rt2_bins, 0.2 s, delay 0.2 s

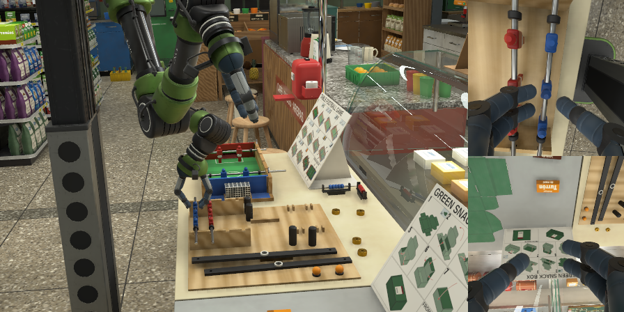R 345 -665 1305, 35 2 -94, -6 100 0, 36, tips 0 -27 145, 12 26 147, -12 26 147. L 228 -120 902, 0 0 -100, -100 1 0, 22, tips 0 20 145, 12 -19 146, -12 -19 147. Base. Camera 234 -1723 1559, 7 95 -31, 100 -8 -4

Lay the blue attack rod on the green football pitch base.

0 128 128 128 128 128 128 183 128 128 128 128 128 128 128 128 128 128 129 116 128 128 128 222 128 125 128 128 130 128 128 131 129 128 128 128
